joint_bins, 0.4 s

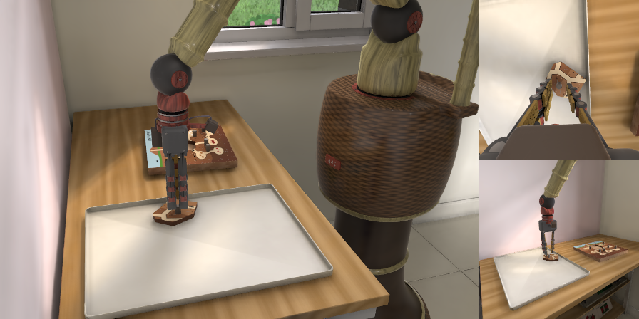R joints -2 34 31 75 0 38 21, 679 20 62, 1 0 -100, -34 -94 -1, 32. Torso joints 249. Base. Camera 1025 872 594, -46 -77 -44, -86 51 1

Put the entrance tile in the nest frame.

128 133 130 126 128 124 130 15 128 128 128 128
